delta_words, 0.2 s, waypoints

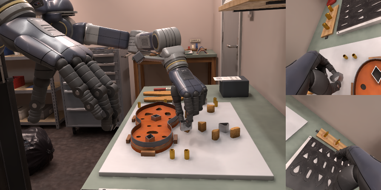R -105 117 366, 0 100 0, 98 0 -20, 96, tips 15 -12 123, 21 106 124, 4 106 125, -13 107 122, -28 104 102. L 98 250 691, 1 100 0, -41 0 91, 8, tips 15 -29 124, 16 -62 126, 7 -44 68, -10 -41 59, -21 -40 54. Base. Camera 331, -1 24 97, 100 6 0

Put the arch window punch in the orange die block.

R right 0 L left 49 down 1 away 31 cw 18 tipleft 1 close 8t501490498i501509497m500500497r500499498l500499498 B500500500
